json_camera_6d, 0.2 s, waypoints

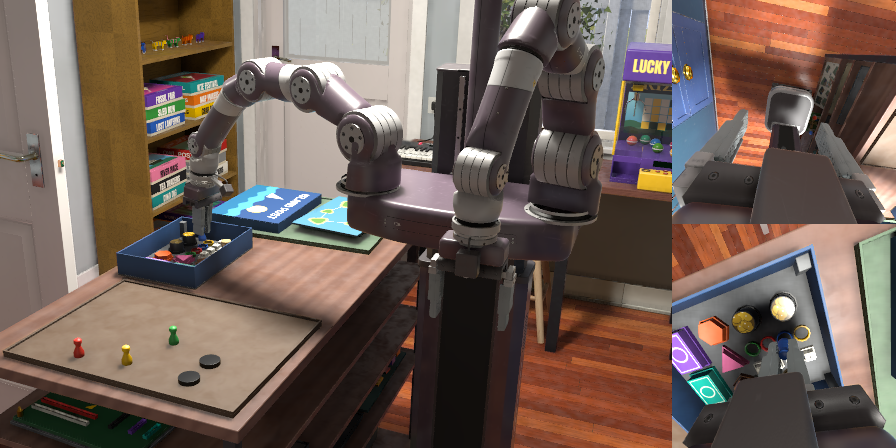R -340 11 1945, -10 92 39, 51 -29 81, 13. L 202 136 1170, -1 94 34, -92 -15 36, 94. Base. Camera 738, 2 -94 -34
{"right": {"position": [-0.340, 0.011, 1.945], "rotation": [-0.856, -0.275, 0.438, 0.508, -0.287, 0.812], "gripper": 0.013}, "left": {"position": [0.202, 0.136, 1.170], "rotation": [-0.391, 0.309, -0.867, -0.920, -0.146, 0.363], "gripper": 0.094}, "base": [0.000, 0.000, 0.000]}

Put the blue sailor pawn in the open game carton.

{"right": {"position": [-0.340, 0.024, 1.950], "rotation": [-0.855, -0.279, 0.437, 0.508, -0.287, 0.812], "gripper": 0.000}, "left": {"position": [0.203, 0.137, 1.170], "rotation": [-0.391, 0.309, -0.867, -0.920, -0.147, 0.363], "gripper": 0.094}, "base": [0.000, 0.000, 0.000]}
